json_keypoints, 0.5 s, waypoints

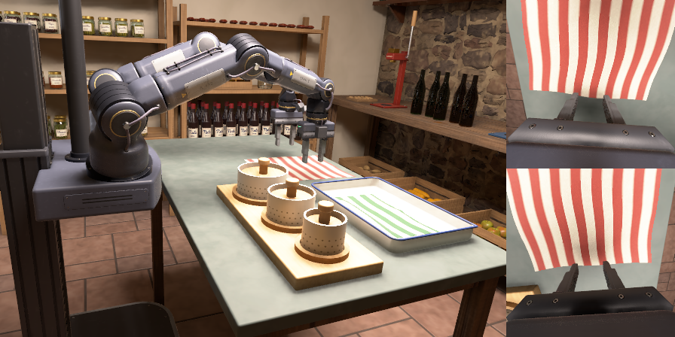R 658 -93 65, 0 0 -100, 100 -2 0, 46. L 662 121 66, 0 0 -100, -100 1 0, 46. Base. Camera 5 -1161 417, 37 88 -31, 93 -37 5
{"right": {"points": [657.9, -93.0, 184.5, 625.2, -92.6, 64.4, 691.3, -93.6, 64.6]}, "left": {"points": [662.1, 120.6, 185.6, 628.6, 121.1, 65.7, 694.8, 120.5, 65.5]}, "base": [0.0, 0.0, 0.000]}

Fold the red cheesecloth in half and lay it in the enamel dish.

{"right": {"points": [657.3, -91.4, 131.1, 624.6, -90.9, 11.0, 690.7, -91.9, 11.2]}, "left": {"points": [661.9, 123.2, 132.4, 628.5, 123.9, 12.5, 694.6, 123.3, 12.4]}, "base": [0.0, 0.1, 0.000]}
